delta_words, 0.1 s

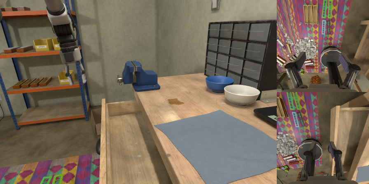R -271 215 728, 8 100 2, 98 -8 18, 41. L -774 189 660, 0 100 0, 98 0 18, 96. Camera 1190, -2 36 93, 100 5 0

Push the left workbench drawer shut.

R right 24 down 44 near 35 tipaway 2 tipright 8 close 40 L right 0 tipaway 0
